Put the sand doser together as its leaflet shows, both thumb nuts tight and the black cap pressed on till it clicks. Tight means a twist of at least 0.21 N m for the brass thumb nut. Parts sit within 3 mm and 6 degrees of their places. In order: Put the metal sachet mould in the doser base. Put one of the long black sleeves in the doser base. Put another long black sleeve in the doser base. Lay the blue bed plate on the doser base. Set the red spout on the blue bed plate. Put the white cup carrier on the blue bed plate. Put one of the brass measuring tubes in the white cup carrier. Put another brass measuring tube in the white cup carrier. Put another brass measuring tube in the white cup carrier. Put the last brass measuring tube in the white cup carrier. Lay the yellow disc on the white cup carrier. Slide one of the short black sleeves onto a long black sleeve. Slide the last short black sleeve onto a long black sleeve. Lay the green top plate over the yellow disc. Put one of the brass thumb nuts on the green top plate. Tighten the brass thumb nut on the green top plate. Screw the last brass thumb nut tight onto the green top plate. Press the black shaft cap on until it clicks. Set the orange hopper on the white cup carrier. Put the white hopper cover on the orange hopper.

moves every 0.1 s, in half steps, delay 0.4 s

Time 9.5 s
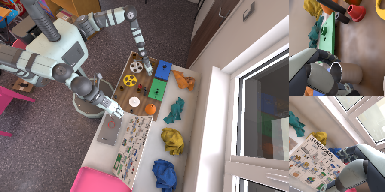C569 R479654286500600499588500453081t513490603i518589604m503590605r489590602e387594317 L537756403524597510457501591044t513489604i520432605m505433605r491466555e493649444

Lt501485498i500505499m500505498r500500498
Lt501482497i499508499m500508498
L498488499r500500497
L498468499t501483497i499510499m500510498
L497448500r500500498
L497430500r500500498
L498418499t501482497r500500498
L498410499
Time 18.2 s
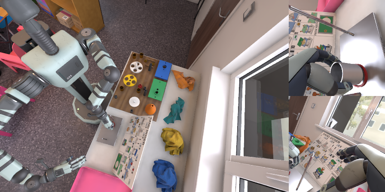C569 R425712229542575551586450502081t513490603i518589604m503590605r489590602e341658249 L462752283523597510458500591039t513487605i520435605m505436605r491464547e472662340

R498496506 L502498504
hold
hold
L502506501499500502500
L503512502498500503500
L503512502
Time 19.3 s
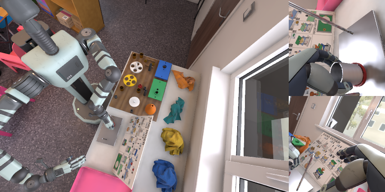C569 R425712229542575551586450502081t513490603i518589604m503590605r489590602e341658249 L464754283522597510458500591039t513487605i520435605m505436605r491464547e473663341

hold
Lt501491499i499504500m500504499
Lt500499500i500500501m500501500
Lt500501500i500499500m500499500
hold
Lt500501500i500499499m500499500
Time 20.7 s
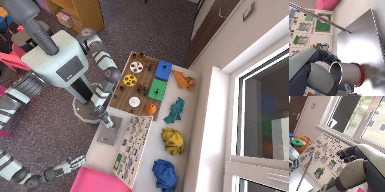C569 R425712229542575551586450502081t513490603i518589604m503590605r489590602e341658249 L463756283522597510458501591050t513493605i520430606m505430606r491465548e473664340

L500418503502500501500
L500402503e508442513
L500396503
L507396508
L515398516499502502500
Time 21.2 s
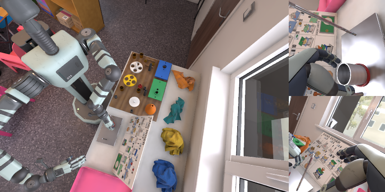C569 R425712229542575552586450502081t513490603i518589604m503590605r489590602e341658249 L463748283522597509458501591054t513495605i520427605m505427606r491466555e474659341

L531414531499506504500
L553442553499510504500e564470578
L568470569498512506500e578490596
L576492575498512509500e579508608
L578502576498514509500e574520618
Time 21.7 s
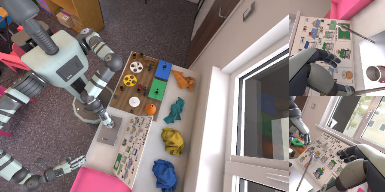C569 R425712229542575552586450502081t513490603i518589604m503590605r489590602e341658249 L465721284521597509458500591055t513495605i520427605m505427606r491466555e477641348

L575506577500514507500e560526620
L575502577498514506500e546528625
L575500577497514508500e532530627
L576500578498514509500e518532622
L576500578500514507500e506528612
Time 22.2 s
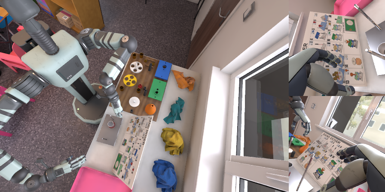C569 R425712230542575551586450502081t513490603i518589604m503590605r489590602e341658249 L482713302515599506469499595055t513495605i520427605m505427606r491466555e496638376

L576498578500514507500e497528600
L576494578498514509500
L575496577498514509500
L575498577498514506500
L570514573498512506500
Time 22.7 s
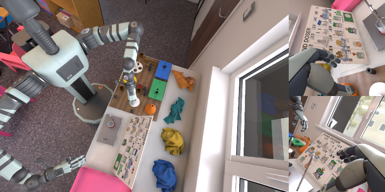C569 R425712230542575551586450502081t513490603i518589604m503590605r489590602e341658249 L503714323509600503482499598055t513495605i520427605m505427606r491466555e503646411

L563540565498512506500
R500498503 L544564548499508504500
L524578528500504503500
L510572513
L502554504
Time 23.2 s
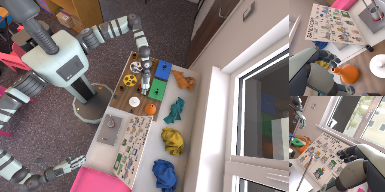C569 R425712230542575551586450502081t513490603i518589604m503590605r489590602e341658249 L523714343502600500495500600055t513495605i520427605m505427606r491466555e500652430

L498534503
Le502512494
L499502502
hold
hold
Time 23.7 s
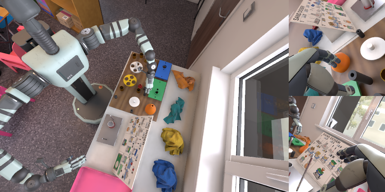C569 R425712230542575551586450502081t513490603i518589604m503590605r489590602e341658249 L530732350499600499500501600055t513495605i520427605m505427606r491466555e500658430

hold
L497498500
hold
L497498500
hold
hold
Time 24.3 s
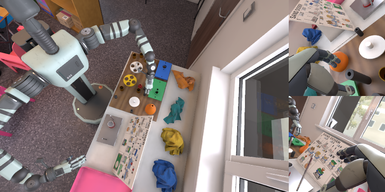C569 R425712230542575551586450502081t513490603i518589604m503590605r489590602e341658249 L530734350499600499500501600055t513495605i520427605m505427606r491466555e501660430

hold
L497516500501502498500t500497500i500503500m500504500
L496530499t500496500i500505500m500505500
L497534500500502497500t500496500m500505500
L499530502t500496500i500505500m500505500
L499526502t500496500i500504500
L499524502t500496500
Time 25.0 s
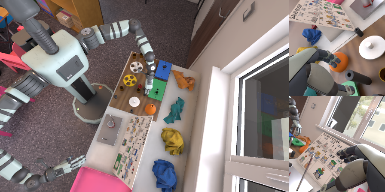C569 R425712230542575551586450502081t513490603i518589604m503590605r489590602e341658249 L529735349500600500500500600054t513494605i520428605m505428606r491466555e501660430

L499514502i500502500m500502500
Lt500490498i500506499m500506498r500500498
Lt499500500i500501500m500500499r501500500
Lt500501500i500499500m500498500r500500501
Lt500501501i500501501m500500501r500500501
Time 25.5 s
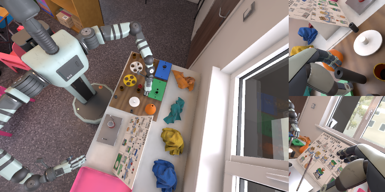C569 R425712230542575551586450502081t513490603i518589604m503590605r489590602e341658249 L529744349501600500501500600041t513488605i520435605m505435606r491466555e502663428

Lt500496500i500505500m500504501
Lt500495500
Lt500495500i500506500m500505500
Lt500495500i500505500m500506500
Lt500496500i500505500m500506500
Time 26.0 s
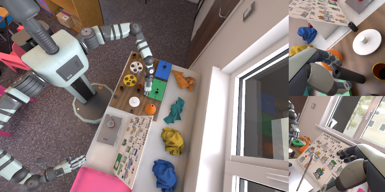C569 R425712230542575551586450502081t513490603i518589604m503590605r489590602e341658249 L529744349501600500501500600036t513485604i520437605m505436605r492466555e502663428

Lt500496500i500506500m500506500
Lt499500500i500501500m500506500
Lt500498499i500502499m500501499
Lt500492498i499503498m500502498r500500499
Lt501486496i499505498m500504497r500500497
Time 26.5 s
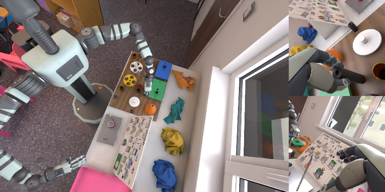C569 R425712230542575551586450502081t513490603i518589604m503590605r489590602e341658249 L529744349501600500501500600021t513479605i520445606m505445606r492466555e502663428

Lt501489498i499504499m500504499
L499494502t501491498
L499476502i499505499r500500498
L495456496m499505498r500500498
L480448477
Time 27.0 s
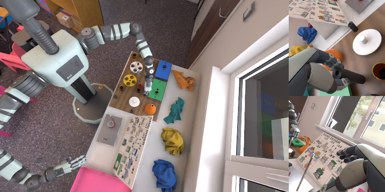C569 R425712230542575551586450502081t513490603i518589604m503590605r489590602e341658249 L529744349501600500501500600018t512478604i520447605m505447605r492466554e502663428

L462448454r500500498
L450456437e510486467
L443460427e512488454
L440464427t501491498r500499498
L440464427t501490498
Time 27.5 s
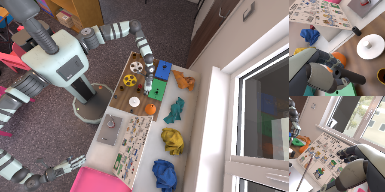C569 R425712230542575551586450502081t513490603i518589604m503590605r489590602e341658249 L527737347501600499501501600018t513477604i520447605m505447605r492466551e501660428

L440464427499500502500i499506498r500499498
L438464426r500499499
L438462426t501490497r500499499e501480428
L441462428t501489497e497480425
L440460427m500505498e492476421
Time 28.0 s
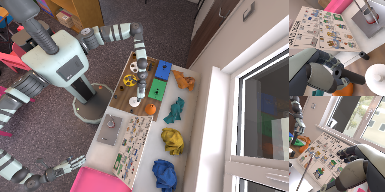C569 R425712230542575551586450502081t513490603i518589604m503590605r489590602e341658249 L512726327501600500501500600018t513477604i520447605m505447605r492465548e504655416

L440460430e488478423
L442460431
L442460431t501488497
L440458430
L440458430m500506498
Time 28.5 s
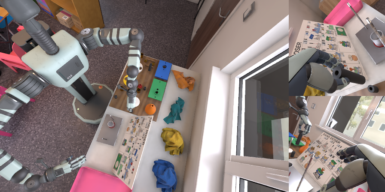C569 R425712229542575551586450502081t513490603i518589604m503590605r489590602e341658249 L496716306501600500501500600018t513477604i520447605m505447605r492464547e504648397

L441456428i499507498e458480420
L443456432e455484426
L443456432
L442456431
L441456433
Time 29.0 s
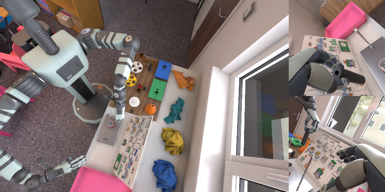C569 R425712229542575551586450502081t513490603i518589604m503590605r489590602e341658249 L480705286501600500501500600018t513477604i520447605m505447605r492464547e497641375

L442458434
L451478443
L464502458
L481522478
L495530496
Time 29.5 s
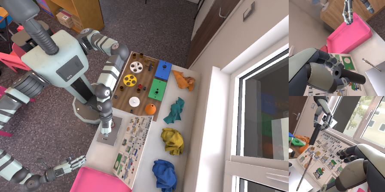C569 R425712229542575551586450502081t513490603i518589604m503590605r489590602e341657249 L464693266501600500501500600017t513477604i520447605m505447605r492464547e482635356

L501520506
L501506506
hold
hold
hold
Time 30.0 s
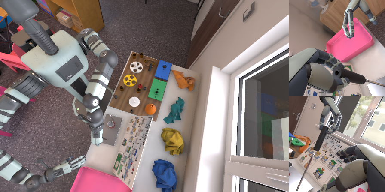C569 R425712229542575552586450502081t513490603i518589604m503590605r489590602e341657249 L456695255501600500501500600017t513477604i520447605m505447605r492464547e472637346

hold
L501498506
hold
L501498506
hold
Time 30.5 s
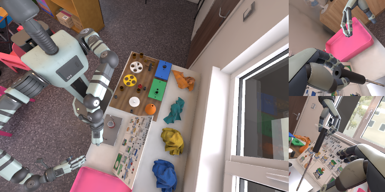C569 R425712229542575551586450502081t513490603i518589604m503590605r489590602e341657249 L456696255501600500501500600017t513477604i520447605m505447605r492464547e472637346

hold
L495502504502500501500
L490506503
hold
hold
hold
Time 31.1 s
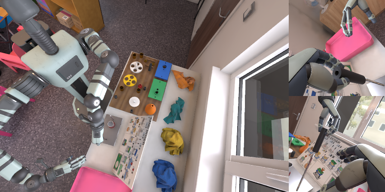C569 R425712229542575551586450502081t513490603i518589604m503590605r489590602e341657249 L457696256501600500501500600017t513477604i520447605m505447605r492464547e472637346

L500504503501500498500e496512495
L500510503
L498512503
L499514504
L499524504
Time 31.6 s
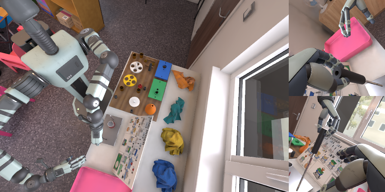C569 R425712229542575551586450502081t513490603i518589604m503590605r489590602e341657249 L455697255501600500501500600017t513477604i520447605m505447605r492464547e472637346

L499536504
L499542504500500503500
L500544503499500504500
L502536504498500509500
L502530504501500516500
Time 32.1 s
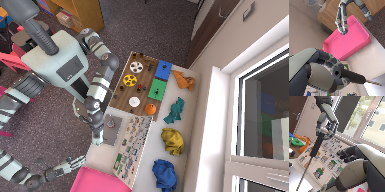C569 R425712229542575551586450502081t513490603i518589604m503590605r489590602e341658249 L456702255501600501501499600017t513477604i520447605m505447605r492464547e472641345

L502526504501500518500
L504524505500500520500
L502524504498500519500
L502524504500500517500
L502524504501500518500t500487496
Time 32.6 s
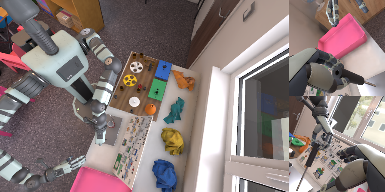C569 R425712229542575551586450502081t513490603i518589604m503590605r489590602e341658249 L456713255494600501501499600017t513477604i520447605m505447605r492464547e475648345

L502526504500500520500
L502526504500500520500t500489497i499505498m501504498
L504526505500500520500t500492498i499504499
L502526504500500520500t501492498
L502526504501498518500
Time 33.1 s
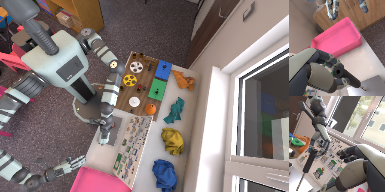C569 R425712229542575551586450502081t513490603i518589604m503590605r489590602e341658249 L456720255476597502501499600017t512477604i520447605m505447605r492464547e479656346

L502526504500498517500i500506499
L502530504500500517500
L501534506499500512500
L499540504499500504500
L499542504t502490498i498506498m499505499
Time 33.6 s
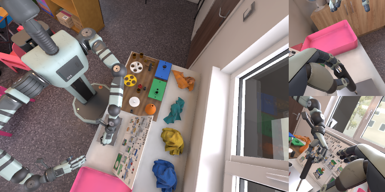C569 R425712229542575551586450502081t513490603i518589604m503590605r489590602e341658249 L456727255459591502501499600018t512477604i520446606m506446605r492464547e481665347

L498540506t502491498i498505498m499504499
L498538506
L499532504t502490498i499506498m500505499
L498518506t502489497i499507497
Lt502488496i499508497m500506498
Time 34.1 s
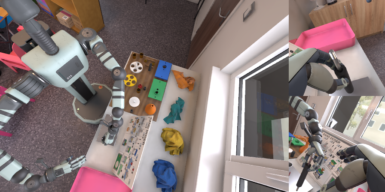C569 R425712229542575551586450502081t513490603i518589604m503590605r489590602e341658249 L456737255451587501501499600018t512477604i520447606m506446605r492464547e480674346

Lt501488497i499508498
L499502504502500501500
hold
hold
Lt501491498i499506498m500504499
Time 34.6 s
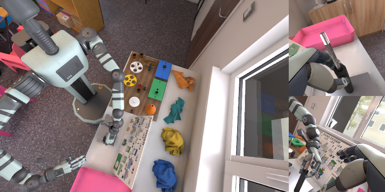C569 R425712230542575551586450502081t513490603i518589604m503590605r489590602e341658249 L456744255451587501501500600018t513477604i520446605m505446605r492464547e478678346

Lt500497500i500502500m500501500
Lt500501500i500499500m500499500
L498502506
Lt500501500i500499500m500499500
Lt500501500i500499500m500499500
Lt500503500i500497500m500497500
Lt500506500i499491499m500493500r500501502
Lt500508500i499491499m500490500r500502505
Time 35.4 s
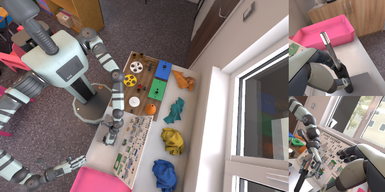C569 R425712229542575551586450502081t513490603i518589604m503590605r489590602e341658249 L456744255451587501502499600021t513478604i520445606m505445605r492464547e478678345

Lt500505500m500493500r500502506
L500498503i500498500m500497500r500501505
Lr500500504
L499494504
L499474504
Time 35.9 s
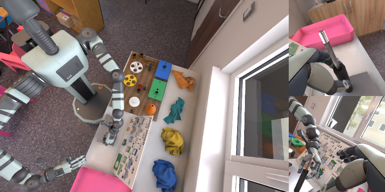C569 R425712229542575551586450502081t513490603i518589604m503590605r489590602e341658249 L456744255451587502502499600033t512484604i520438605m505438605r492465549e478678345

L500450503e509478502
L500424503e513464502
L499406504e515450504
L506398509e517440510
L513402520500500497500e521442518
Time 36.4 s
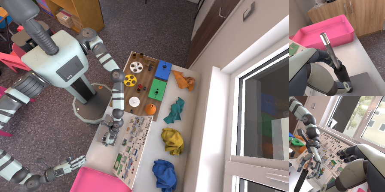C569 R425712229542575552586450502081t513490603i518589604m503590605r489590602e341658249 L456742255451587502501499600038t512486604i520436605m505435605r492466555e479677346

L533430545499500494500
L553464570499500494500
L564484584500500493500
L565494587500502493500
L564498588500502493500e544492578
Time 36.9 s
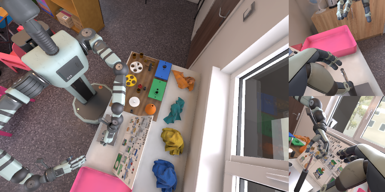C569 R425712229542575552586450502081t513490603i518589604m503590605r489590602e341658249 L458718257452588501501499600038t512486604i520436605m505435605r492466555e485663350

L563496585500500490500e536494578
L563496585500500490500
L565498587502500491500
L563498585500500493500
L562498587499500492500
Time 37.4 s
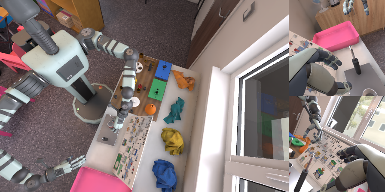C569 R425712230542575551586450502081t513490603i518589604m503590605r489590602e341658249 L474714279458591501501499600038t512486604i520436605m505435605r492466555e499657371

L558500589500502490500e509498574
L558500592502502491500
L557500593500500493500
L556500592500500493500
L553502595500500490500
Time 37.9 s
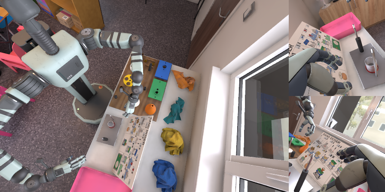C569 R425712229542575551586450502081t513490603i518589604m503590605r489590602e341658249 L492713302466594500500500600038t512486604i520436605m505435605r492466555e505654394

L550502596500500490500
L548502596502500491500e485508566
L546502598502500491500
L544504598500500493500
L541504599499500492500
